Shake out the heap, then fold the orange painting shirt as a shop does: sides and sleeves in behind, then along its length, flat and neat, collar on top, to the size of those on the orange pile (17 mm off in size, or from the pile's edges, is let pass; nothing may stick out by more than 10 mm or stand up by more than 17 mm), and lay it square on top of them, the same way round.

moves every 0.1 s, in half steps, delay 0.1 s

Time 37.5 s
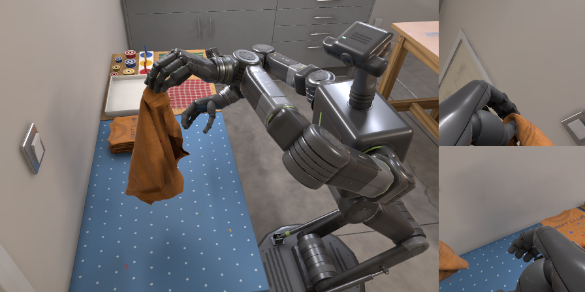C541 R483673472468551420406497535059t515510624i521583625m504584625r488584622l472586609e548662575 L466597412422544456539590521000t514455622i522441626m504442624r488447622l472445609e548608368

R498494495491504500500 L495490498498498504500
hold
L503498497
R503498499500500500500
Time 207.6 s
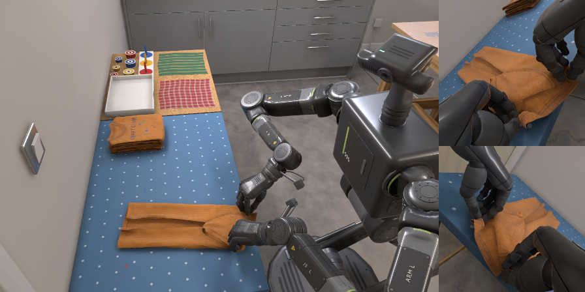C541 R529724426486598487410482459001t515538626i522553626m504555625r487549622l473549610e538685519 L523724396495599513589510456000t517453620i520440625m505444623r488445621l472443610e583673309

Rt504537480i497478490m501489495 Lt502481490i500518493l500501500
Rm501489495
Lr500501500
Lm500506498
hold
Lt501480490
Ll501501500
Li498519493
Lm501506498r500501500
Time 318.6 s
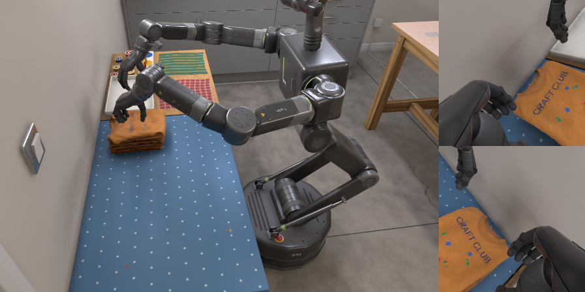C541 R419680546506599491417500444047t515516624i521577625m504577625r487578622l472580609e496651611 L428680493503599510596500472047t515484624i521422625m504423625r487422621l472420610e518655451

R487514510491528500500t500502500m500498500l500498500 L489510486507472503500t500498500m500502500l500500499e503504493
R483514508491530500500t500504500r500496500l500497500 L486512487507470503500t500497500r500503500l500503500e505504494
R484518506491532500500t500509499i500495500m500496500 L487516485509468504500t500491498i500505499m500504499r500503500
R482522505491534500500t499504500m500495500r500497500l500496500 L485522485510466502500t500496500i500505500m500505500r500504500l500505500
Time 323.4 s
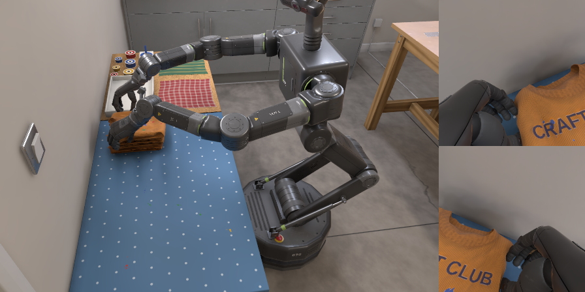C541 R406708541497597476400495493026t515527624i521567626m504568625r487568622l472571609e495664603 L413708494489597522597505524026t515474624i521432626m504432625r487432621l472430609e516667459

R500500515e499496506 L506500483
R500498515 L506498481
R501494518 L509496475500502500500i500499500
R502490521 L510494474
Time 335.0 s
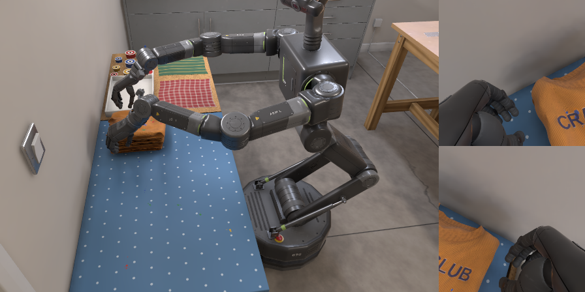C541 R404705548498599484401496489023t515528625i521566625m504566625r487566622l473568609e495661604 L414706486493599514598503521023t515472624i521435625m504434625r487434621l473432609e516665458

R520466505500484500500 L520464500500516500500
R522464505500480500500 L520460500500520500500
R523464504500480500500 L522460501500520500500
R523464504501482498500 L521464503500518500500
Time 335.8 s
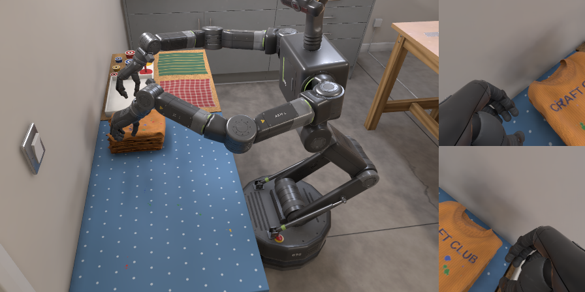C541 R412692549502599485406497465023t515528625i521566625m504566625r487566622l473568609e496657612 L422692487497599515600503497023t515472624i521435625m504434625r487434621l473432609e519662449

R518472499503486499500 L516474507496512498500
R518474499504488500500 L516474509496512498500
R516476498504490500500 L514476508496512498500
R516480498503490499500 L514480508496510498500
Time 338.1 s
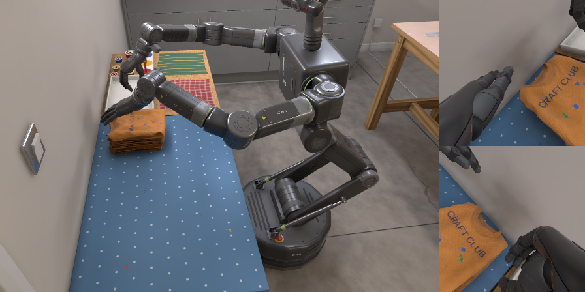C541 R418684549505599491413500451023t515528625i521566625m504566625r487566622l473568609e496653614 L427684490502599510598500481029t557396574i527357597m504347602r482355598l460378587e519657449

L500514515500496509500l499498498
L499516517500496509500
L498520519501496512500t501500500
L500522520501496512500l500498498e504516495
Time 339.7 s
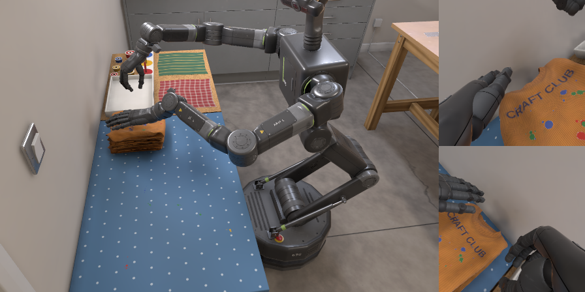C541 R418684549505599491413500451023t515528625i521566625m504566625r487566622l473568609e496653614 L423706505466594504594534500030t555396574i527357597m504347602r482355598l460376585e522677450

L503532512493488515500
L501532512494488513500e502526521
L501530507496492509500e502520516
L502528505498496505500e501516513
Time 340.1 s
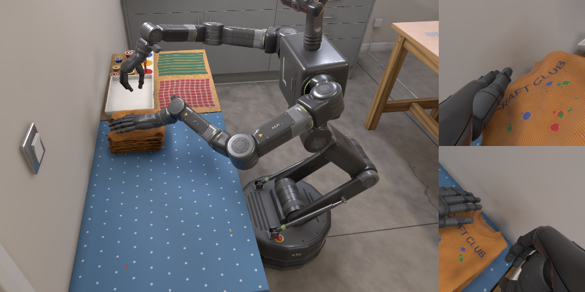C541 R418684549505599491413500451023t515528625i521566625m504566625r487566622l473568609e496653614 L423714507456590498590544507030t555396574i527357597m504347602r482355598l460376585e523683453

L502526505
L501522503
L501520503
L504518502
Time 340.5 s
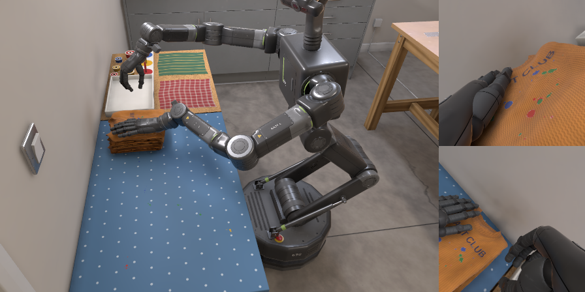C541 R418684549505599491413500451023t515528625i521566625m504566625r487566622l473568609e496653614 L423719508454589496588546508030t555396574i527357597m504347602r482355598l460376585e523686456

L504510502
hold
hold
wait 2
L501500498
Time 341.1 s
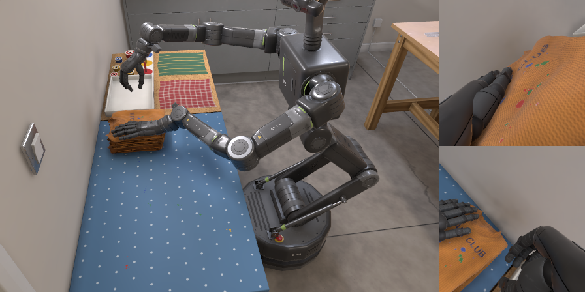C541 R418684549505599491413500451023t515528625i521566625m504566625r487566622l473568609e496653614 L423722508454589496588546508030t555396574i527357597m504347602r482355598l460376585e524688456

L501502498
L502502501
L502502501
L502502501t500500501
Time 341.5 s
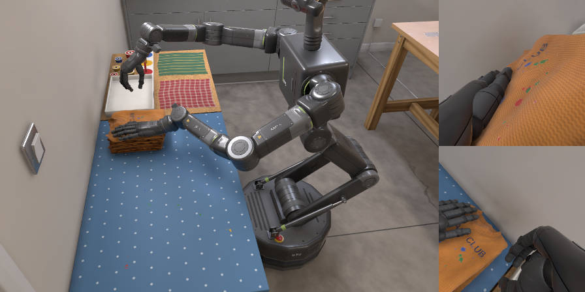C541 R418684549505599491413500451023t515528625i521566625m504566625r487566622l473568609e496653614 L423723508454589496588546508030t555396574i527357597m504347602r482355597l460376585e524688456

L502502501
L502502501
hold
L501502498t501501500
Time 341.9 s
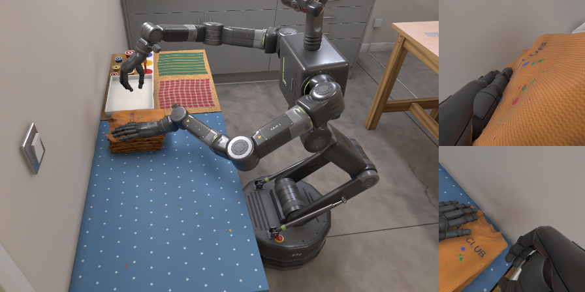C541 R418684549505599491413500451023t515528625i521566625m504566625r487566622l473568609e496653614 L423723509454589496588546508030t556396575i527357597m504347602r482355597l460376585e524689457

L501502498
L503502499t501500500
L502502501
L502504501i499500500
hold
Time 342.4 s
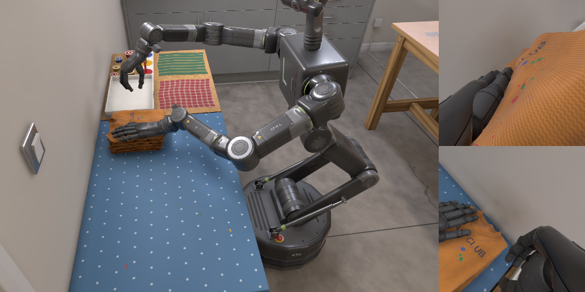C541 R418684549505599491413500451023t515528625i521566625m504566625r487566622l473568609e496653614 L422724508454589496588546508030t556396574i527357597m504347602r482355597l460376585e524689457

L503502499500500500500
L501502498
hold
Lt499500500
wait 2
Li501500500
hold
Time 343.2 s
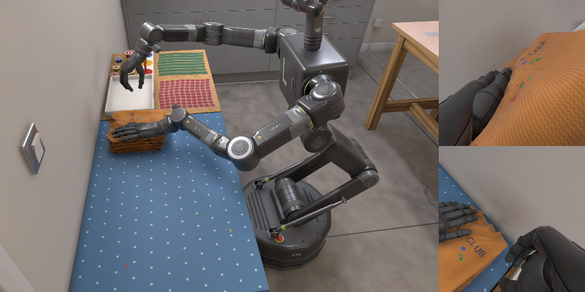C541 R418684549505599491413500451023t515528625i521566625m504566625r487566622l473568609e496653613 L422724509454589496588546508030t555396574i527357597m504347602r482355597l460376585e524689457

L503500499
L503492499t501501501
L503482499
L502472501
L500466500
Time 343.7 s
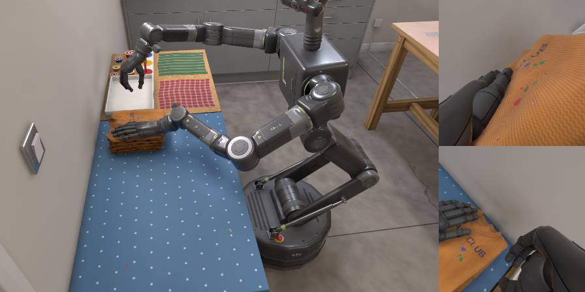C541 R417684549505599491413500451023t515528625i521566625m504566625r487566622l473568609e496653614 L423722509454589496588546508030t556397575i527356597m504347602r482355597l460376585e524688457

L501462498t500499500
L503462497
L504460495502504496500
L502460490501506492500t500500499
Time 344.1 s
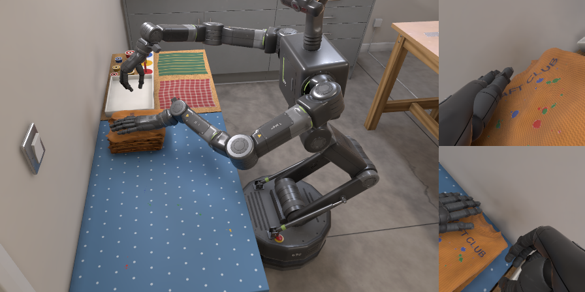C541 R418684549505599491413500451023t515528625i521566625m504566625r487566622l473568609e496653614 L423715509454589496589546507030t557397575i527356597m504347602r482355597l460376585e523686456

L502458481503508488500e494462480
L504460476505510485500t499499500
L504458471504512482500
L504458471505514480500
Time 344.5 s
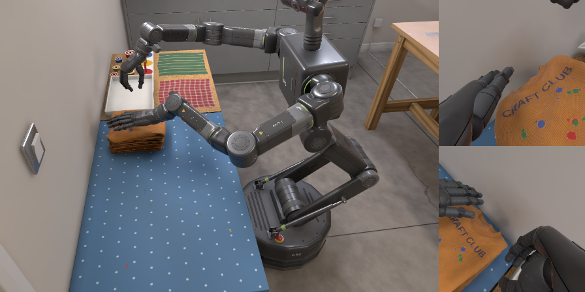C541 R417684549505599491413500451023t515528625i521566625m504566625r487566622l473568609e496653614 L423708505461592500592539503030t557397574i527356597m504347602r482355597l460376585e522679451

L504456471505514480500t501500500
L504458471504512482500t499500500
L505460474502510481500t499500500
L506460476501510483500t499500500
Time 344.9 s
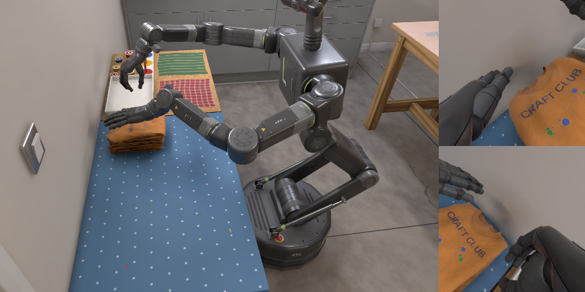C541 R418684549505599491413500451023t515528625i521566625m504566625r487566622l473568609e496653614 L424699499477597507597524494030t557396574i527356597m504347602r482355597l460376585e522671447

L509460480503510484500t499499500
L512464479502508486500t498499500
L512466479502508486500t500499500
L513468482500508485500
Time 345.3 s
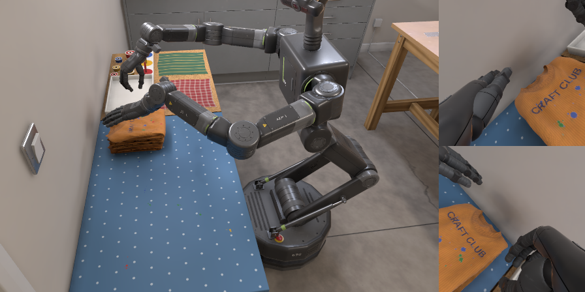C541 R418684549505599491413500451023t515528625i521566625m504566625r487566622l473568609e496653614 L426692494489599509599512488029t555396574i527356597m504347602r482355597l460376585e521665446

L512470483499508487500
L510472487500508489500
L508478486500506489500t501501500
L508482488500504491500
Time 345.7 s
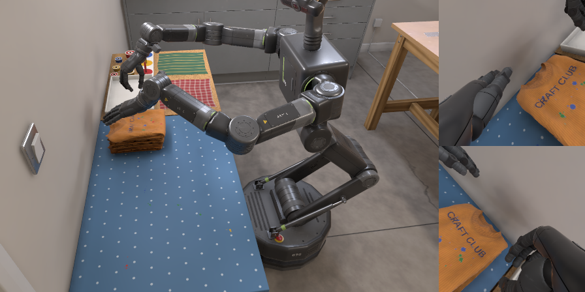C541 R418684549505599491413500451023t515528625i521566625m504566625r487566622l473568609e496653614 L428686491499599510598503482029t556396574i527356597m504347602r482355597l460376585e521660446

L505488494t500500501
hold
hold
R511500496500502500500t500499500i500501500m500501500r500501500l500501500
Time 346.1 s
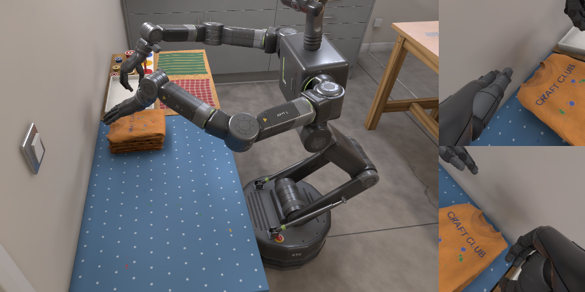C541 R418684549505599491413500451023t515528625i521566625m504566625r487566622l473568609e496653614 L429684490502599510598500481030t556396575i527356597m504347602r482355597l460376585e520658447

R517500492t500497500i500503500m500503500r500503500l500503500e501496507
R523502488500504500500 Le500494500
R525502487500504500500r500503500
R526504485503504499500t500497500i500503500m500503500r500504500l500503500
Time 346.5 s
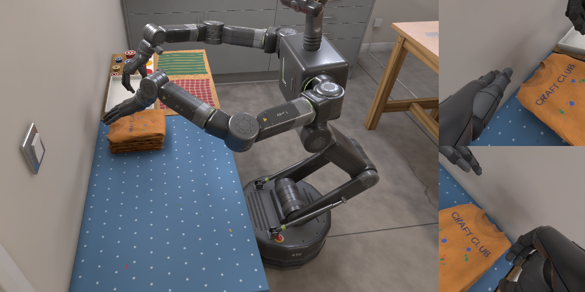C541 R421684547505599491412500453028t515525625i521568625m504568625r487568622l473571609e496652616 L429684490502600510598500481030t555396575i527356597m504347602r482355597l460376585e520658447

R527506484503506499500r500502500
R529506480501506498500t500495500i500505500m500505500r500505500l500505500
R531508481501506498500t500498500i500502500m500502500r500501500l500502500
R531510479502506496500t500494500i500506500m500506500r500506500l500506500
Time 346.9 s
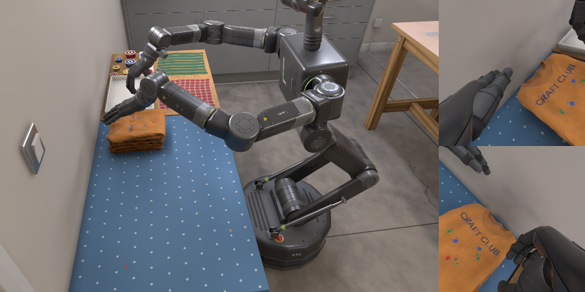C541 R426686544505600492410501457035t515522625i521572625m504572625r487573622l473575609e497653617 L429684490502600510598500481030t555396575i527356597m504347602r482355597l460376585e520657447

R529510478503506497500t500498500i500502500m500502500r500502500l500502500
R530512476503506499500t500493500i500507500m500507500r500507500l500507500
R528512475501506498500t500498500i500501500m500501500r500501500l500501500
R528514475502506496500t500493500i500506500m500506500r500506500l500506500
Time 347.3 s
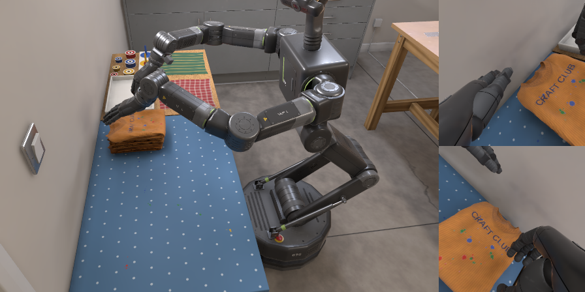C541 R432689539506600493408503461045t515517625i521577625m504578625r487578622l473580609e497653616 L429684490502600510598500481030t555396575i527356597m504347602r482355597l460376585e520657447

R527514475502506496500t500494500i500505500m500505500r500505500l500505500
R526514470502508496500
R527514468502508496500m500502500
R526514466502508496500
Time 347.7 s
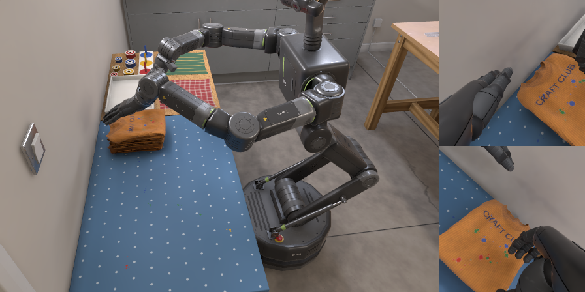C541 R438692533509599494406506466057t514511625i521582625m504583625r487583622l472586609e496654614 L429684490502600510598500481030t555396575i527356597m504347602r482355597l460376585e520657447

R525516469502508496500
R521518472502506496500
R516520479500506496500e497502481
R510520487
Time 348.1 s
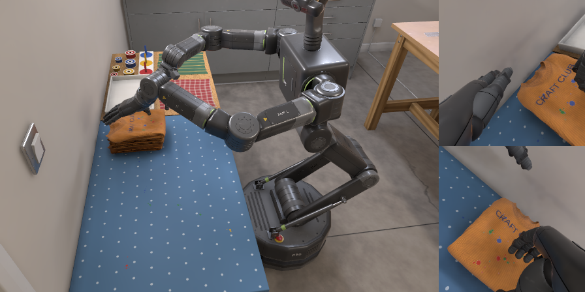C541 R442697527511599495405509471057t514510625i521583625m504583625r487583622l472586609e495656609 L429684490502600510598500481030t555396575i527356597m504347602r482355597l460376585e520657447

R507520494
R505522498 L504498502
R502522501
R501522503
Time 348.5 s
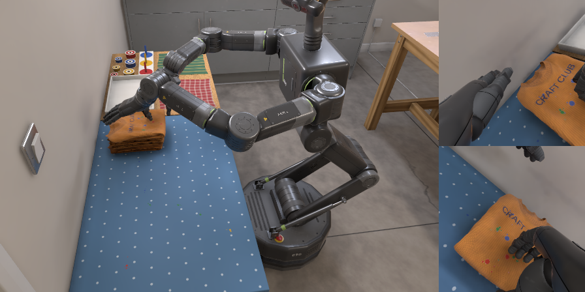C541 R443701526512599494404510472057t514510625i521583625m504583625r487583622l472586609e495657607 L429684490502600510598500481030t555396575i527356597m504347602r482355597l460376585e520657447

R501520503
R502510501
hold
hold
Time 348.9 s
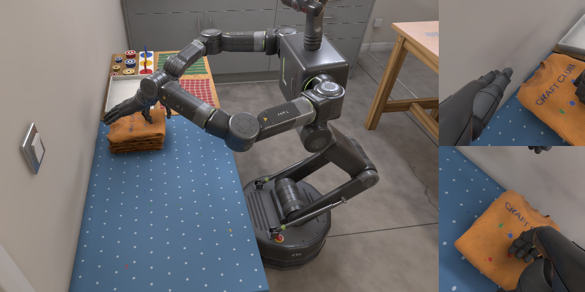C541 R443705526512599494404510472057t514510625i521583625m504583625r487583622l472586609e495659608 L429684490502600510598500481030t555396575i527356597m504347602r482355597l460376585e520657447

hold
R502498501
hold
R499498502
hold
R502498501
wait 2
R502500501501500503500t501501500l500499500
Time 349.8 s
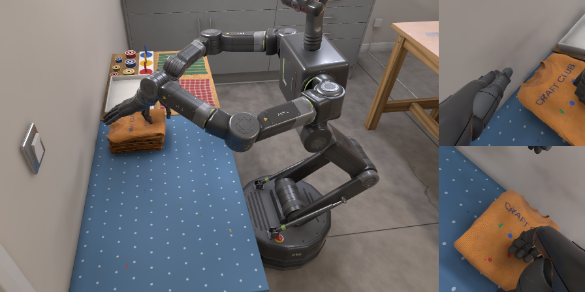C541 R443705526512599494404510472057t514510625i521583625m504583625r487583622l472586609e495660607 L429684490502600510598500481030t555396575i527356597m504347602r482355597l460376585e520657447

R502502501500500504500i500499500r500498500l500498500
R504504502498500504500m500499500r500499500l500499500
R503504503498500505500m500500501l500499500
R504504502499500506500t500505500i500498500m500499500r500495500l500495500
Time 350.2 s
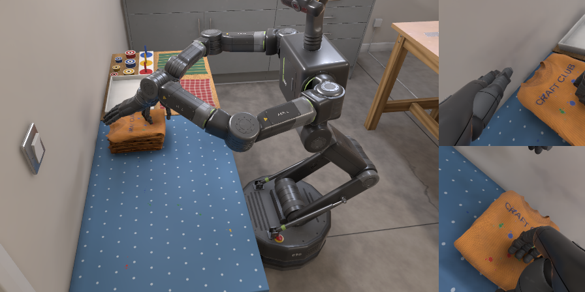C541 R443706526510599494404508472056t515511625i521582625m504582625r487582622l473584610e495660608 L429684490502600510598500481030t555396575i527356597m504347602r482355597l460376585e520657447

R504504502500500504500t500501500i500499500r501500500l500500499
Rl500501500
Ri500501500
Rr500502500
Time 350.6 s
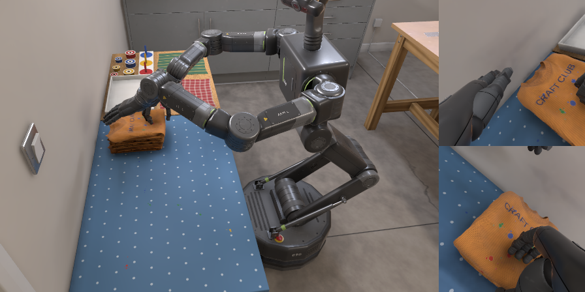C541 R443707526507600494404505472054t515513625i521581625m504582625r488581622l472584609e495661609 L429684490502600510598500481030t555396575i527356597m504347602r482355597l460376585e520657447

hold
R502500501r500499500l500499500
R502500501499500502500t500505499i500497500m500499500r500495500l500495500
R500502500t500502500i500498500r500498500l500499500
R499502502497498501500t500504500i500498500r500496500l500496500
R499502502497498501500t500509499i500495499m500497500r500496500l500496500
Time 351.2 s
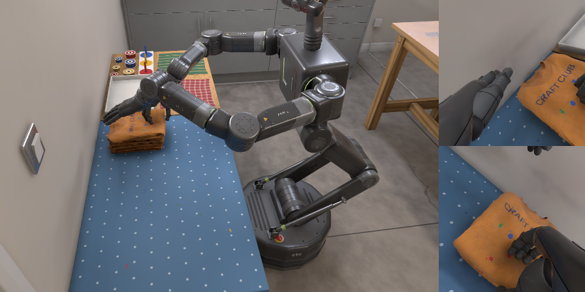C541 R443707526506600493404503472050t515515624i521580625m504581625r488579622l472581610e496661609 L429684490502600510598500481030t555396575i527356597m504347602r482355597l460376585e520657447

R500502500499498502500t499500500i500499500m500501501r500499500l500499500
R498502499499498502500t500505500i500497500m500499501r500496500l500497500
R498502499499498502500t501510498i500494500m500496500r500496500l500497500
R499502502498498504500t502519496i500489499m500495500
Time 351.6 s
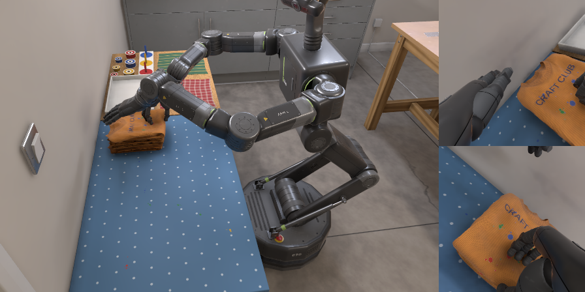C541 R442707526504600492405502470043t515519624i521577625m504578625r488576622l472578610e496662610 L429684490502600510598500481030t555396575i527356597m504347602r482355597l460376585e520657447

R499502502t501517496i500490498m500495499r500496500l500496500
R500502500499498502500t500508499i500494499m500495500r500495500l500496500
R500502500499498502500t499499501i500498500r500494500l500495500
Rt499495502i500501501
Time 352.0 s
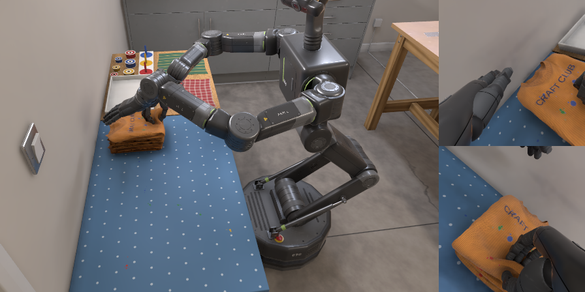C541 R441707525502600491405499469019t516537621i521566624m504574624r488572622l472573610e496662610 L429684490502600510598500481030t555396575i527356597m504347602r482355597l460376585e520657447

R501500503499498502500t499493502i500502501m500499501r500498500l500499500
R499502502498498504500t499491502i500504501r500502500l500502500
Rt499490502i500504501r500503500l500504500
R500502500499498502500t500493501m500499501l500503500
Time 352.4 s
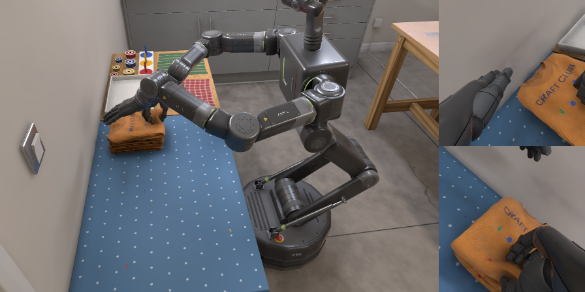C541 R441707525500600491405497468027t515528624i521569625m504571625r488569621l472571610e496662611 L429684490502600510598500481030t555396575i527356597m504347602r482355597l460376585e520657447

Rr499503500
R499502502499498502500
Rm499500501
hold
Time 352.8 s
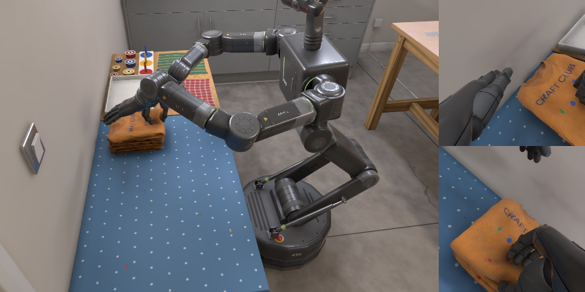C541 R440707525498599490406495466032t515523624i521571625m504570625r487571621l472573610e496663611 L429684490502600510598500481030t555396575i527356597m504347602r482355597l460376585e520657447

Rm499501501
Rm500502501
Rt500497500i500503500m500505501r500504501l500503500
R505502502500504500500m500506501
R510500502500506500500m500506501
R510500502500506500500t500496500i500504500m500509501r500507500l500504500
R509500504500506500500t500498500i500502500r500504500l500502500
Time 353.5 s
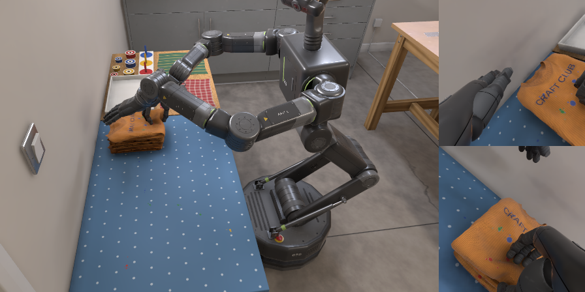C541 R441707525498599490405495468038t515520624i521573625m504573625r487575622l472576610e496663612 L429684490502600510598500481030t555396575i527356597m504347602r482355597l460376585e520657447

R509500504t500493500i500506500m500511500r500509499l501506500
R509498504500504500500t500498500i500502500m500507500r500504499l501502500
R507496503t500495500i500505500m500508500r501506499l500504499
R505492502r501503500
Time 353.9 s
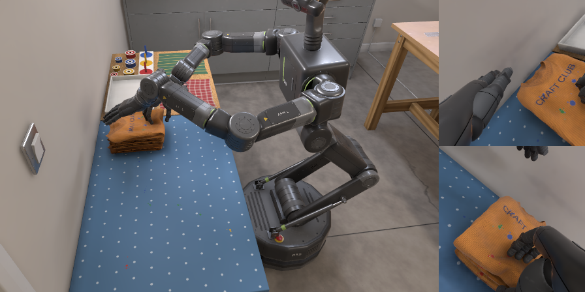C541 R443707526497599490404494472050t515515624i521578625m504582625r487583621l473581610e496663612 L429684490502600510598500481030t555396575i527356597m504347602r482355597l460376585e520657447

R504490502501500498500m500504500r500499500l500503500
R504486502t500498500l500502500
R504484502499500497500i500501500m500499500
R504482502499500497500m500496500e498486499
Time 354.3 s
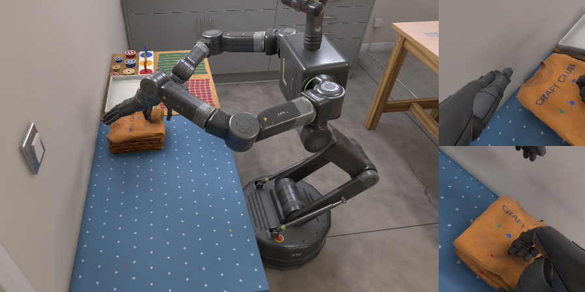C541 R444706526498600490404495472056t515513624i521581625m504587625r488584621l472584609e496662613 L429684490502600510598500481030t555396575i527356597m504347602r482355597l460376585e520657447

R503482503502500496500
R503480503t500499500i500501500l500501500
R504478502502498496500
R502478501
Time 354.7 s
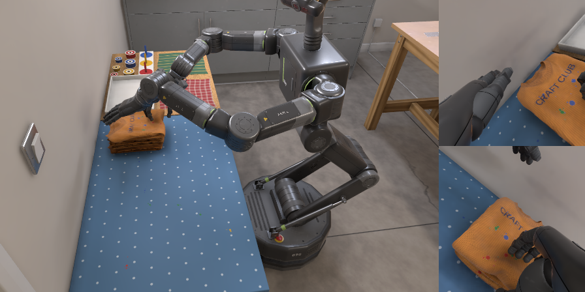C541 R444703527500600491404497472056t515512624i521582625m504583625r487583621l472584609e496660613 L429684490502600510598500481030t555396575i527356597m504347602r482355597l460376585e520657447

R502480501502500496500
R501484503500500496500
R501488503
hold
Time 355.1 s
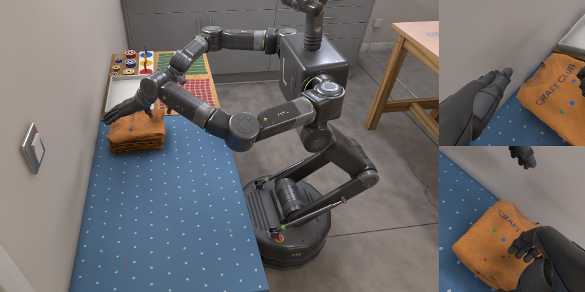C541 R444699527503600492404500471056t515511624i521582625m504583625r487583621l472585609e496658612 L429684490502600510598500481030t555396575i527356597m504347602r482355597l460376585e520657447

hold
hold
R500498511
R497498521
R496498529
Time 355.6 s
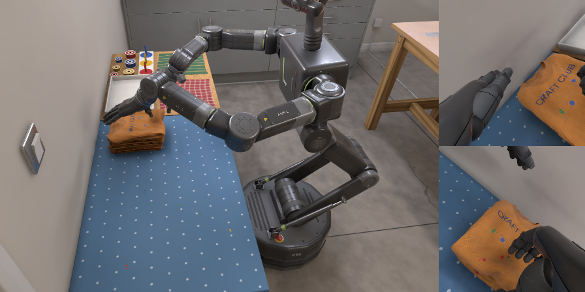C541 R444698527503600491404501471056t515511624i521582625m504583625r487583621l472585609e496657613 L429684490502600510598500481030t555396575i527356597m504347602r482355597l460376585e520657447

R497498531
R497500531503500499500
R496500529
R497500521501500498500
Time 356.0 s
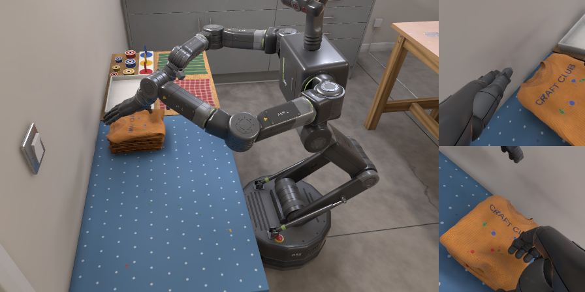C541 R443698534503600492404501471056t515511624i521582625m504583625r487583621l472585609e497658617 L429684490502600510598500481030t555396575i527356597m504347602r482355597l460376585e520657447

R498502514
R499506508501498498500
R499510502502498496500
R500516500502500496500
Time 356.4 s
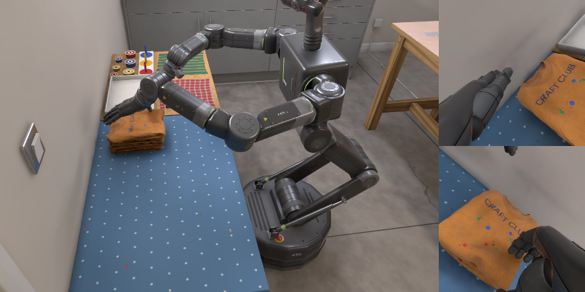C541 R442699537505600493404502471056t515511624i521582625m504583625r487583621l472585609e498658619 L429684490502600510598500481030t555396575i527356597m504347602r482355597l460376585e520657447

R500522500e498504495
R500522500501500498500
R500518500502500496500
hold
